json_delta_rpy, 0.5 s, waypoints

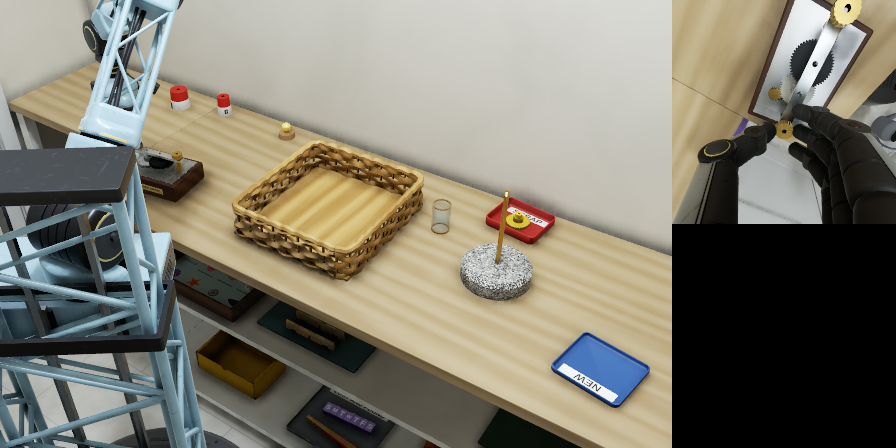R 693 76 918, 0 0 -100, -99 11 0, 21, tips 0 -23 176, 30 19 178, 0 22 179, -30 18 178. Base. Camera -989 -424 1887, 80 -1 -60, -3 -100 -2

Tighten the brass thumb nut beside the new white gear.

{"arm": {"position": {"x": 0.3, "y": -0.1, "z": -0.5}, "rotation": {"roll": 0.0, "pitch": 0.0, "yaw": -24.2}, "grip": 0.03, "thumb": {"thumb_x": 0.0, "thumb_y": 8.8, "thumb_z": -3.8}, "index": {"index_x": 0.0, "index_y": -2.0, "index_z": -1.0}, "middle": {"middle_x": 0.0, "middle_y": -6.7, "middle_z": -2.2}, "ring": {"ring_x": 0.0, "ring_y": -2.6, "ring_z": -1.0}}, "base": {"forward": 0.1, "left": 0.0, "turn_left": 0.0}}
